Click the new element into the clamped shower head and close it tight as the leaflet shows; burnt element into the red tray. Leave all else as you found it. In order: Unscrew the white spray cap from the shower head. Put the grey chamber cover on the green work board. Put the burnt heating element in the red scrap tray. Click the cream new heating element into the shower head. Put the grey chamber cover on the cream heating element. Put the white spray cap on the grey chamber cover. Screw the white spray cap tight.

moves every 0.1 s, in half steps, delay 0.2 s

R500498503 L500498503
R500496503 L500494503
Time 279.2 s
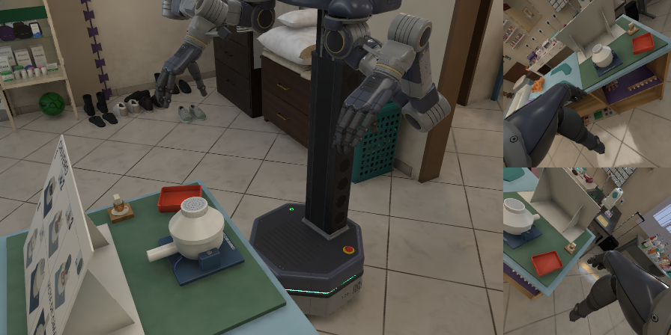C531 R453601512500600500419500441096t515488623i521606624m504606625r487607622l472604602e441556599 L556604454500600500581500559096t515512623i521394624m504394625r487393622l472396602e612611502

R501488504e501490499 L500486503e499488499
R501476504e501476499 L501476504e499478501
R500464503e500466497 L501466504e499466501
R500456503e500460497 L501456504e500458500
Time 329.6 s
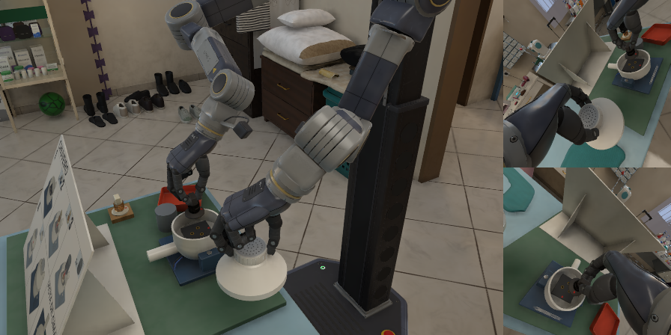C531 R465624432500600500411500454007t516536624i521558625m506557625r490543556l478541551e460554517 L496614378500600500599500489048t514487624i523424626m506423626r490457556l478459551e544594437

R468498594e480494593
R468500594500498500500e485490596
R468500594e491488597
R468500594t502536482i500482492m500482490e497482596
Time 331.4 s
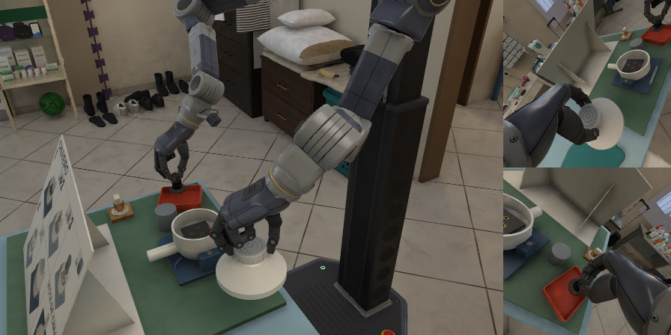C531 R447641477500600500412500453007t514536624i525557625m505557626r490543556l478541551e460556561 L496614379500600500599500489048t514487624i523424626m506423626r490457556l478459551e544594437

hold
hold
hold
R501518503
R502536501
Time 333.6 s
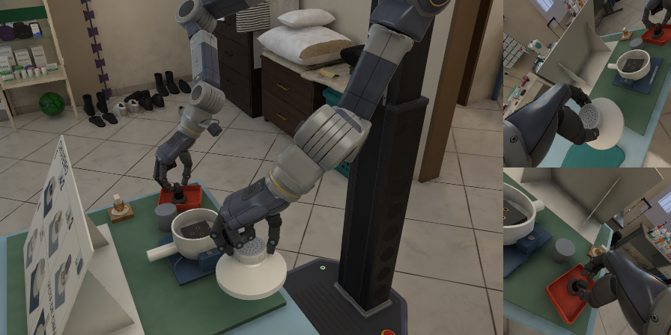C531 R447644477500600500412500453032t514523624i524570625m506570625r490542559l478541554e460558560 L496614379500600500599500489048t514487624i523424626m506423626r490457556l478459551e544594437

R435478481t501500500r500500502l500500502e479468475
R417492474i499500501r500500502e482476466
R409498472500502500500e485480460
R408498474r500499502l501500501e486484454
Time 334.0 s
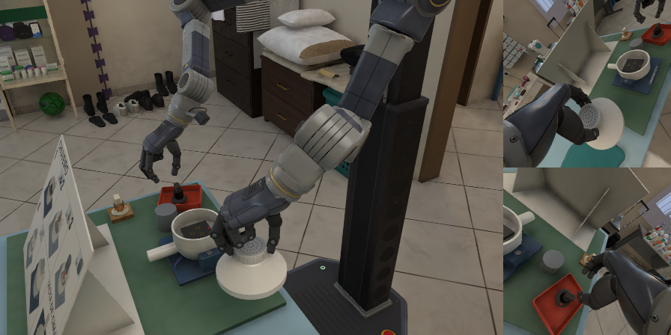C531 R436638473500600500412500453035t515522624i524571625m506571625r490541564l478540558e456551556 L496614379500600500599500489048t514487624i523424626m506423626r490457556l478459551e544594437

R409498475e489488453
R419502477m501500500e492494451
R445514484l500499501e499506459
R472522492e503514470
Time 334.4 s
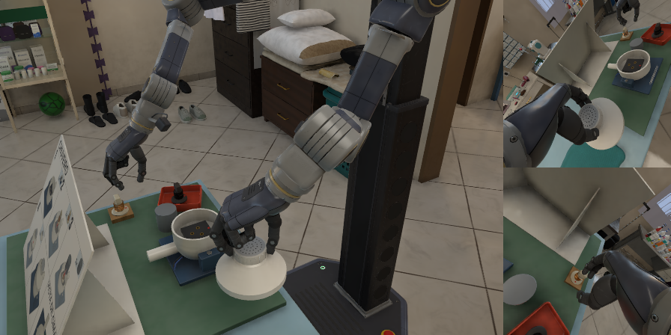C531 R416638467500600501411501454034t515522624i523571626m506571625r490540566l479540559e454548546 L496614379500600500599500489048t514487624i523424626m506423626r490457556l478459551e544594437

R492518498
R499506502
hold
hold
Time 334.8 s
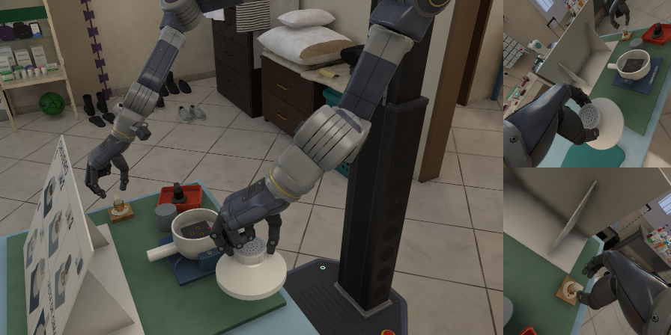C531 R409642465500600500411500454034t515522624i523571626m507571625r490540566l479539560e454550542 L496614379500600500599500489048t514487624i523424626m506423626r490457556l478459551e544594437

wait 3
R504498502
hold
R504498502
hold
hold
R506512501t500505500i500493500m500495500
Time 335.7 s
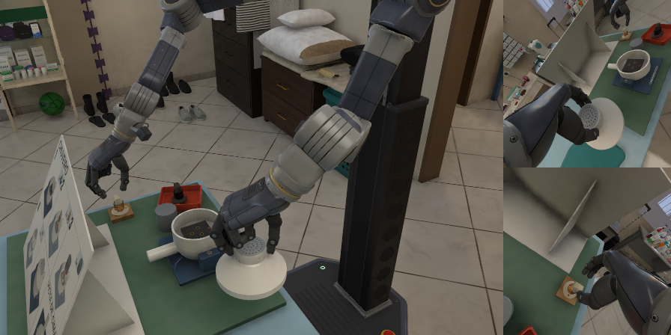C531 R410642465500600500411500454034t515522624i523571626m507571625r490540566l479539560e454550542 L496614379500600500599500489048t514487624i523424626m506423626r490457556l478459551e544594437

R510524503
R510526503i500493499m500494500
R507522504t500504500i500493499m500494500
R504512502t500504500i500494500m500494500
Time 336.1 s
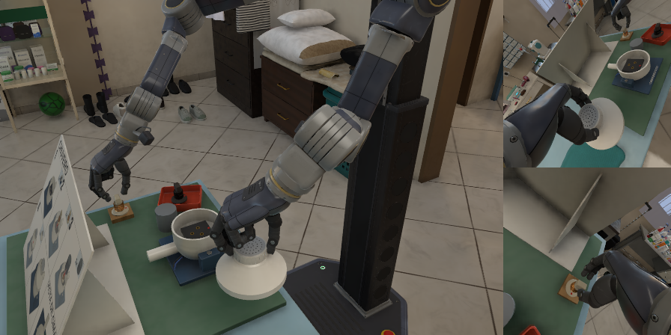C531 R411646465500600500411500454024t515527624i523565626m507566626r490540566l479539560e455553542 L496614379500600500599500489048t514487624i523424626m506423626r490457556l478459551e544594437

Rt500504500m500494500
Rt500504500i500495500m500494500
Rt500504500i500494500m500494500
Rt500504500i500494500m500494500
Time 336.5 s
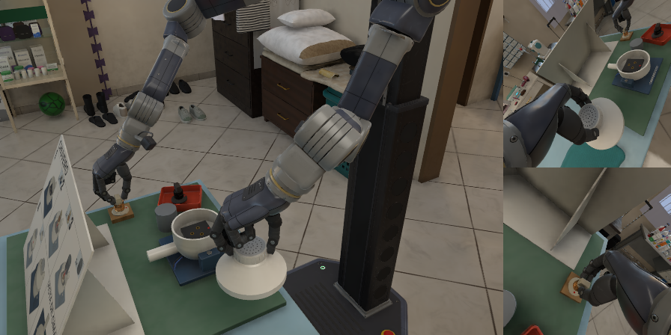C531 R411648465500600500411500454013t515531624i524558626m507558626r490540566l479539560e456555541 L496614379500600500599500489048t514487624i523424626m506423626r490457556l478459551e544594437

Rt500505499i499497499m499497499
Rt501514495i498494497m499494496r500500498l500501498
Rt502522491i498491495m499491493r500500497l501500497
Rt502523491i498490495m499489494r500500497l501500497
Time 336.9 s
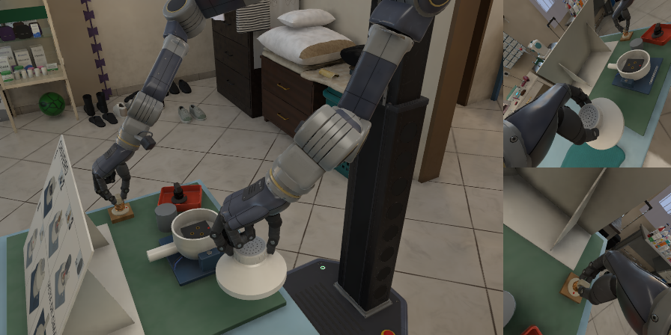C531 R411648465500600500411500454010t515532625i523556626m506557626r490540566l479539559e456555541 L496614379500600500599500489048t514487624i523424626m506423626r490457556l478459551e544594437

Ri498488495m499487494r500500497l501501497
R504488502r500500497l501500497
R504476500r500500497l500500498
R513462493r500500497l500500498e493478505
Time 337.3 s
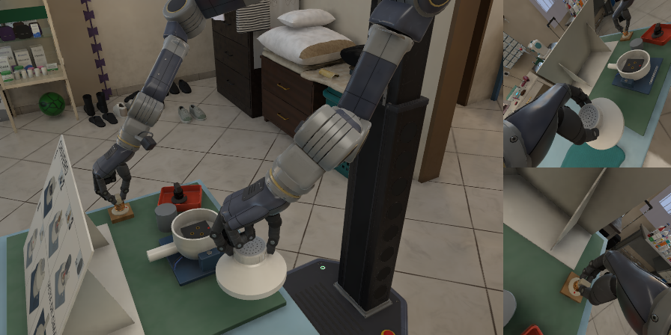C531 R411647465500600500411500454008t515534624i524556625m506556625r490540562l479540555e456554542 L496614379500600500599500489048t514487624i523424626m506423626r490457556l478459551e544594437

R521452486e490472502
R532436478r500501497l500501498e488464501
R545422472e488460501
R555426464e490464490
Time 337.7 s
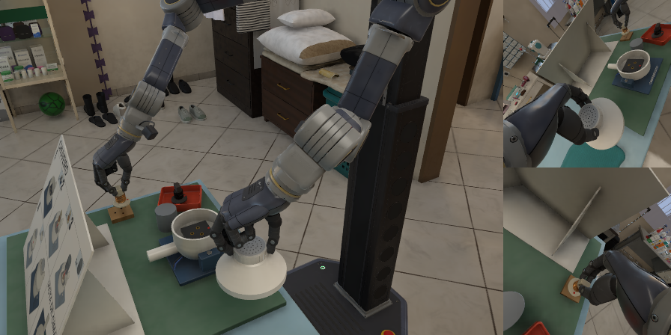C531 R415637462500600500411500454008t515533624i524556625m506556625r491540559l479540553e454548543 L496614379500600500599500489048t514487624i523424626m506423626r490457556l478459551e544594437

R566438456r499501499l500501499e493474476
R577460448e497488462
R582478444e502500449
R586490441500502500500r500501499l500501499e506508442
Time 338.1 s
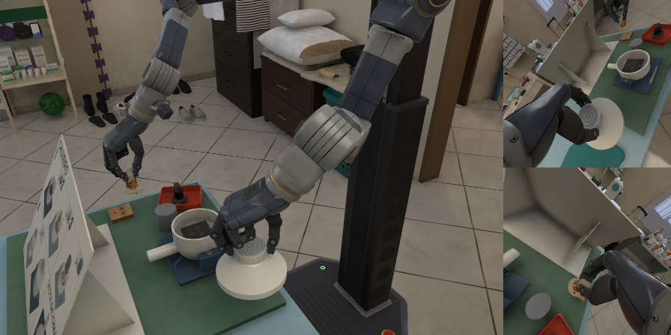C531 R429623453500600500411500454008t515534624i524556625m506556625r490541557l478541552e452542539 L496614379500600500599500489048t514487624i523424626m506423626r490457556l478459551e544594437

R586496441e510512435
R587498442e514512431
R585496443e519512431
R584498445e524514429
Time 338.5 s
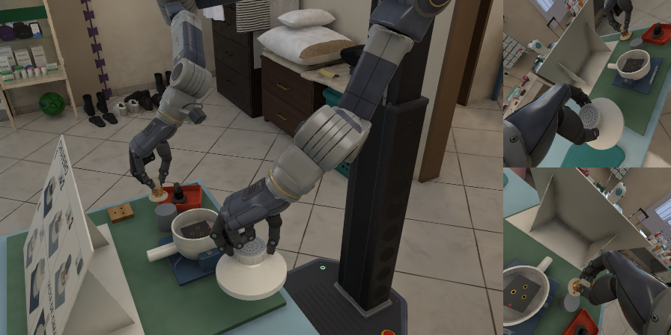C531 R448622440500600500411500454008t515534624i524556625m506556625r490542556l478542551e454544525 L496614378500600500599500489048t514487624i523424626m506423626r490457556l478459551e544594437

R580502447e528514431
R559520461e527518444
R536540479e523524465 Lt503473495
R515546492e518526483
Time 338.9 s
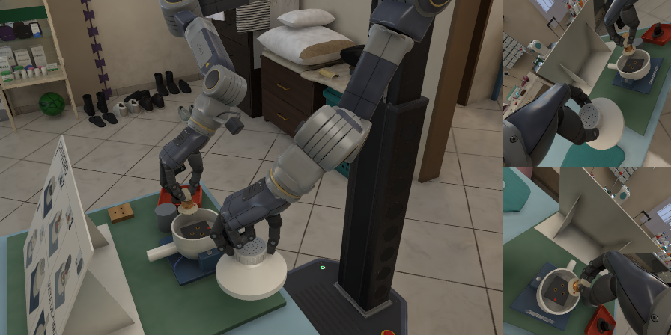C531 R465624429499600500411500454008t515534624i524556625m506556625r490542556l478542551e460548511 L496614378500600500599500489048t514487624i523424626m506423626r490457556l478459551e544594437

R504540500498500499500e513524493
R501522503e505512498
hold
hold
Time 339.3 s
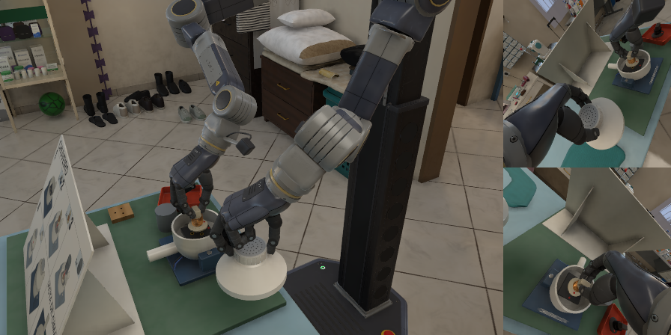C531 R467632427500600500411500455008t515534624i524556625m506556625r490542556l478542551e463552508 L496614378500600500599500489048t515487625i523424626m506423626r490457556l478459551e544594437

hold
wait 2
R500498504
hold
hold
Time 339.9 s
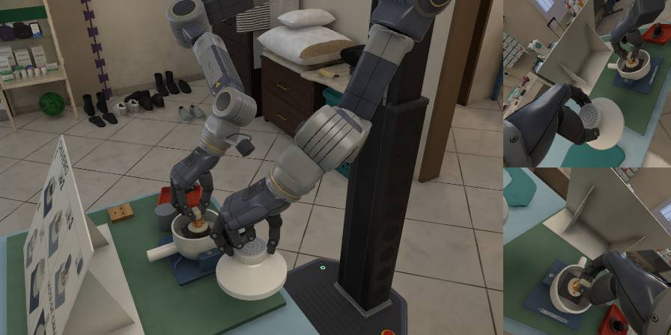C531 R467632428500600500411500455008t515534624i524556625m506556625r490542556l478542551e463552508 L496614378500600500599500489048t515487625i523424626m506423626r490457556l478459551e544594437

R501498503
hold
Lt501473495
R499500502500502500500
R498502499503502499500
R500504500
hold
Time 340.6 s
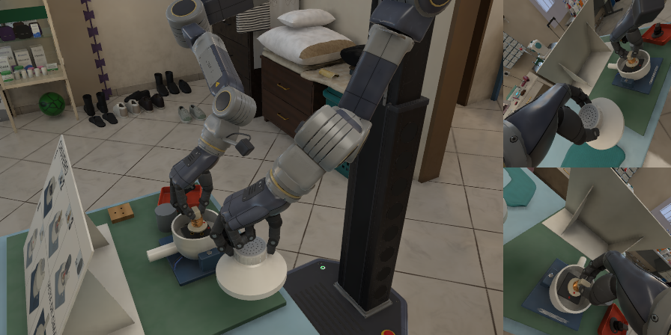C531 R466632428500600500411500455008t515534624i524556625m506556625r490542556l478542551e463552508 L496614378500600500599500489048t515487625i523424626m506423626r490457556l478459551e544594437

R501504503
R499504502
R501506503
R501506503
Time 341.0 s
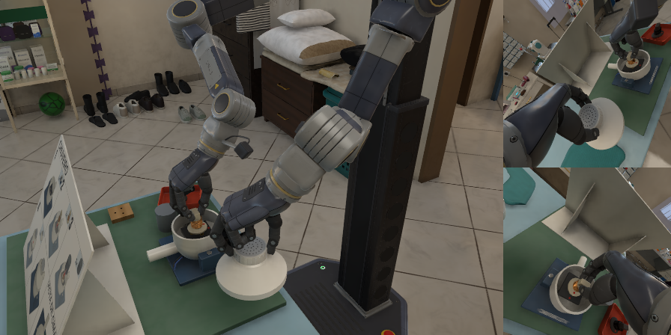C531 R466634427500600501411501455008t515534624i524556625m506556625r490542556l478542551e464553508 L496614378500600500599500489048t515487625i523424626m506423626r490457556l478459551e544594437

R501504503
R501502503
hold
hold
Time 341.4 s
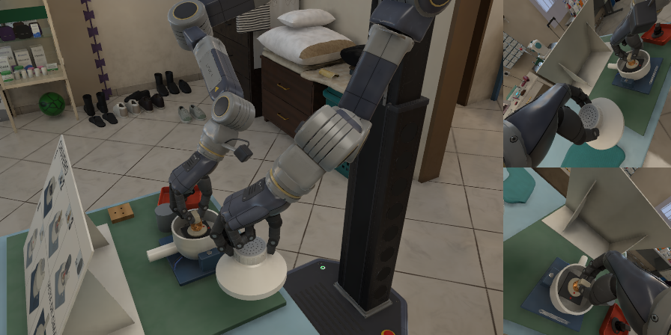C531 R466635427500600501411501455008t515534624i524556625m506556625r490542556l478542551e464554508 L496614378500600500599500489048t515487625i523424626m506423626r490457556l478459551e544594437

hold
R501504503
R501510503
R501512503
R503516504
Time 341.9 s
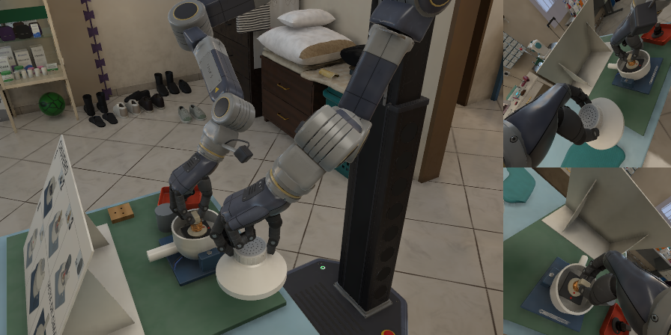C531 R466636427500600501411501455008t515533624i524556625m506556625r490542556l478542551e464554508 L496614378500600500599500489048t515487625i523424626m506423626r490457556l478459551e544594437

R503520504
R503522504
hold
R503518504
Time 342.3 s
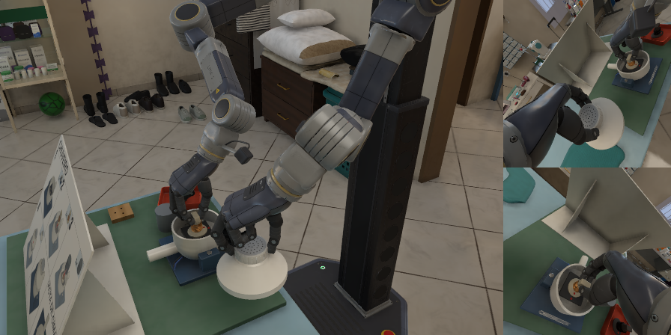C531 R466636427500600500411500455008t515532624i524555625m506555624r490542556l478542551e465555507 L497614379500600500599500489048t515487625i523424626m506423626r490457556l478459551e544594437

R503512504
R503504504
R503496504
R503492504e497490496
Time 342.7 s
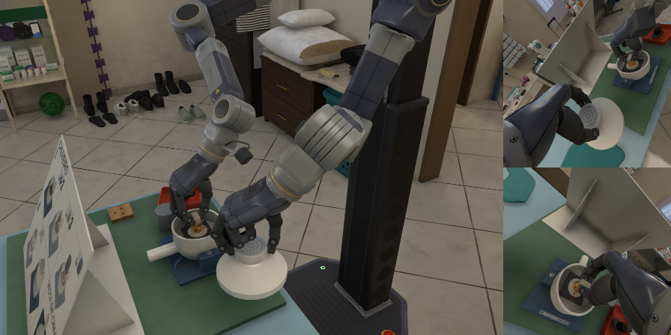C531 R466636427500600501411501455008t515532624i524555625m506555625r490542556l478542551e464555508 L496614378500600500599500489048t515487625i523424626m506423626r490457556l478459551e544594437

R503492504
hold
hold
hold
